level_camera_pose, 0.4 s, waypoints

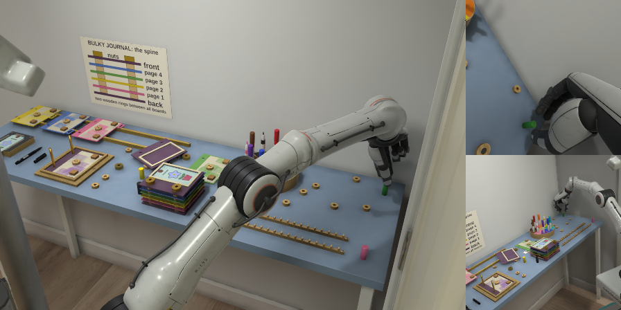R 439 743 1111, 31 95 -5, 16 0 99, 29, tips 22 41 177, 33 91 178, 9 92 178, -14 57 93, -30 55 84. Base. Camera 811, 0 52 86, 100 0 0
R610686528531595495516500599029t500500500i500500500m500500500r500500500l500500500 B500500500

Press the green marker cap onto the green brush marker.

R610693528532595495516500599016t500508500i500492500m500492500
